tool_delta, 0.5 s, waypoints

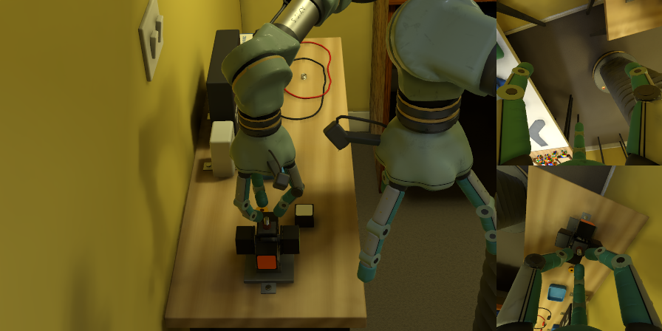R -22 734 863, 0 100 0, -97 0 23, 22, tips 0 -19 147, 16 9 146, -16 9 146. L 147 556 601, 0 100 0, -21 0 98, 142, tips 0 82 147, 71 -41 147, -71 -41 147. Camera 862, -4 60 80, 100 7 0

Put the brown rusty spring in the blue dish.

R498501527500500500501t500500499i500500500m500500500 L500500500500500500500
